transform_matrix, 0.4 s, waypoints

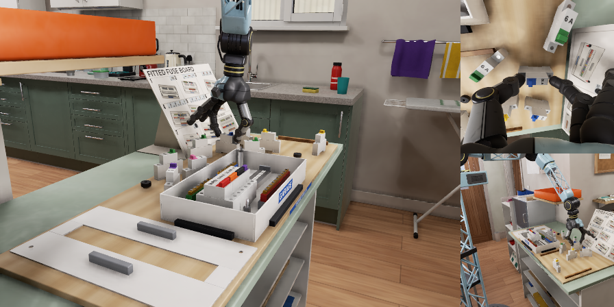R 512 -563 81, 7 -6 -100, 79 -60 10, 48, tips 0 -37 176, 30 124 157, 0 35 178, -30 124 157. Camera 584 564 352, -7 -96 -29, -100 7 2
matrix: 0.604 0.793 0.074 0.512 0.797 -0.601 -0.063 -0.563 -0.006 0.097 -0.995 0.081; gripper: 0.048; thumb: 0.000 -0.037 0.176; index: 0.030 0.124 0.157; middle: 0.000 0.035 0.178; ring: -0.030 0.124 0.157

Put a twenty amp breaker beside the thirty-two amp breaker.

matrix: 0.597 0.799 0.068 0.512 0.802 -0.594 -0.060 -0.562 -0.007 0.090 -0.996 0.078; gripper: 0.025; thumb: 0.000 -0.022 0.173; index: 0.030 0.122 0.160; middle: 0.000 0.013 0.172; ring: -0.030 0.122 0.159
